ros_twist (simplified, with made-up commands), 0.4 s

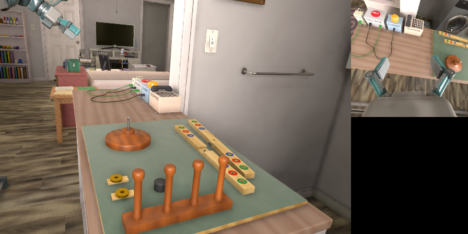R 673 482 332, 79 1 -61, 15 -97 18, 96. Camera 623 -685 353, 40 86 -31, 91 -40 7

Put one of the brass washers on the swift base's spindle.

twist: {linear: {x: 0.002, y: -0.029, z: -0.010}, angular: {x: 0.00, y: 0.00, z: -0.02}}
gripper: {position: 0.056}
